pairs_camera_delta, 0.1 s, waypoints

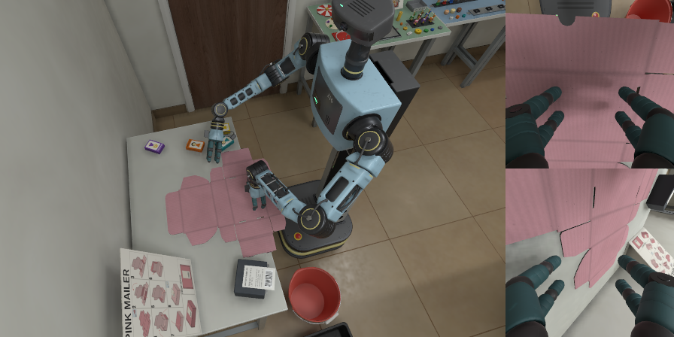R -181 -44 1377, -15 98 11, 20 14 -97, 72, tips 18 -44 131, 19 44 131, -19 44 131, -19 -44 131. L 13 127 1305, -2 53 85, 25 82 -51, 72, tips 19 44 131, 19 -44 131, -19 -44 131, -19 44 131. Base. Camera 2016, -1 -53 -85

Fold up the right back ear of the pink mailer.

R: position x=-1 y=+1 z=+1 rotation rx=-1.1 ry=+0.7 rz=-0.7 grip=+1 thumb thumb_x=+0 thumb_y=+0 thumb_z=+0 index index_x=+0 index_y=+0 index_z=+0 middle middle_x=+0 middle_y=+0 middle_z=+0 ring ring_x=+0 ring_y=+0 ring_z=+0 | L: position x=+3 y=-3 z=+6 rotation rx=+0.3 ry=+1.6 rz=-1.0 grip=-1 thumb thumb_x=+1 thumb_y=+0 thumb_z=+0 index index_x=+0 index_y=+0 index_z=+0 middle middle_x=+0 middle_y=+0 middle_z=+0 ring ring_x=+0 ring_y=+0 ring_z=+0 | base forward=+0 left=+0 turn_left=+0.0
